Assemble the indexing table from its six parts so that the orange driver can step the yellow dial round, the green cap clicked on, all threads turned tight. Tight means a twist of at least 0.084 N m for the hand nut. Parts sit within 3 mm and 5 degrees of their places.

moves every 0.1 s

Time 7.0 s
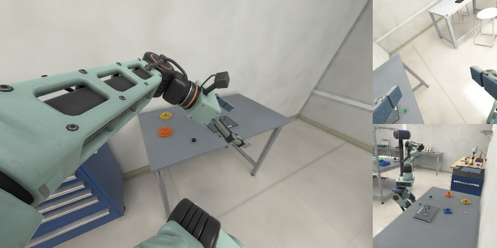C535 R543553330581556517508518402138e475517231 E453536

hold
B500498499
B498495496
B497489492
B495483488
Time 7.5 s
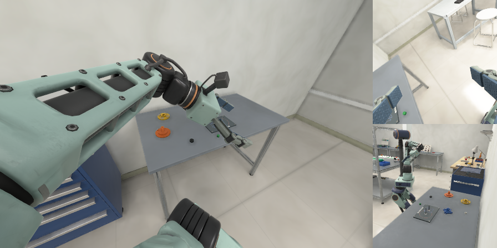C535 R543553330581556517508518402138e475517232 E453536

B494478485
B492474482
B491470480
B490467477
B489466476
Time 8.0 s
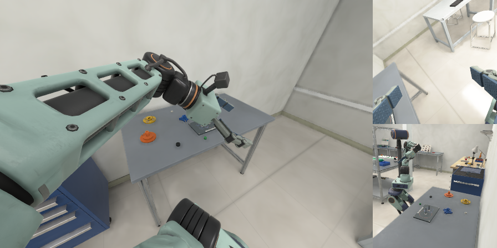C535 R543553330581556517508518402138e475517231 E453536

B489465475
B489465475
B489464475
B490466476
B491468478
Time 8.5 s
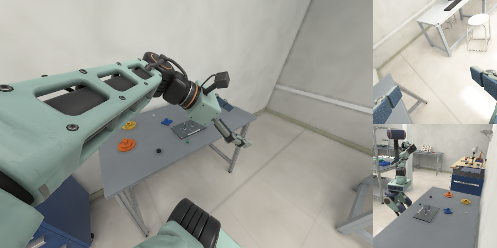C535 R543553330581556517508518402138e475517231 E453536

B491471480
B492475483
B494480485
B496485489
B497490493
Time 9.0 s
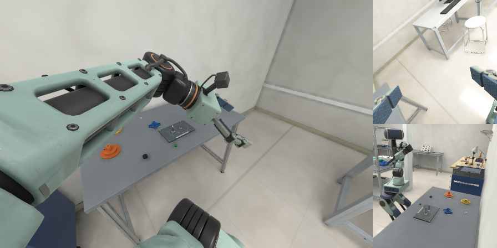C535 R543553330581556517508518402138e474517231 E453536

hold
hold
hold
hold
hold
B500500498
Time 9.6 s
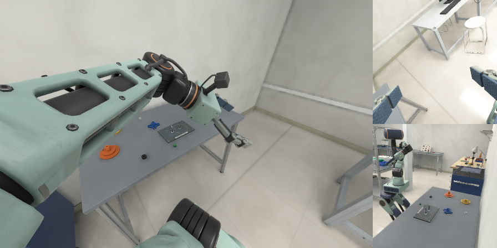C535 R543553330581556517508518402138e475517231 E453536

B500498490
B501496478
B501494466
B502492453
B502490443
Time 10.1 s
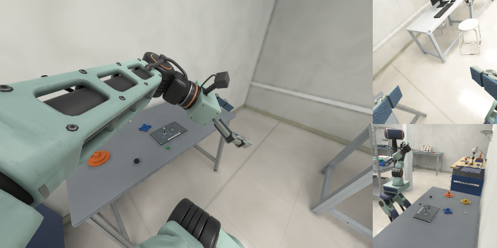C535 R543553330581556517508518402138e475517232 E453536

B502489436
B502488430
B502488424
B502487422
B502487424
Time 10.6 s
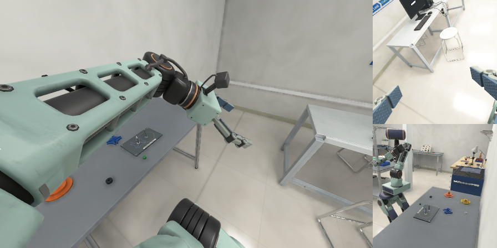C535 R543553330581556517508518402138e475517231 E453536

B502488427
B502489434
B502490441
B502492451
B501494461
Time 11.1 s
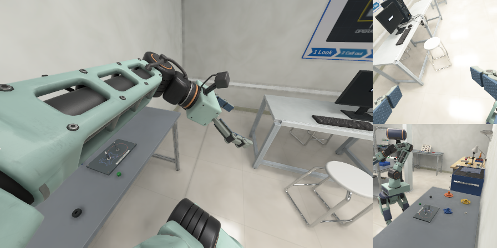C535 R543553330581556517508518402138e475517231 E453536

B501495473
B501497487
hold
hold
hold
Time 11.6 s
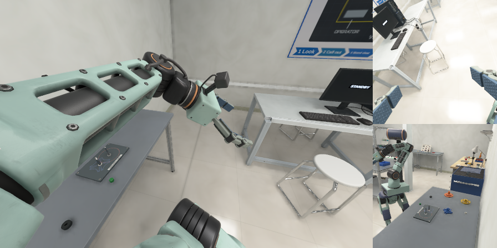C535 R543553330581556517508518402138e475517232 E453536

hold
R492502501500497500460
R483505502500494499460
R471509502500489499460
R461512504499485499460e504516474
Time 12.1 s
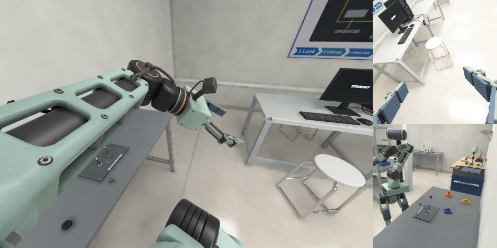C535 R537555331580555524516518403118e476519226 E453536

R454514504499483499460e500520472
R451514504499482499460e492526473
R450515505499481499460e486532473
R448515505499481499463e483535475
R450515505499481499500e486534478
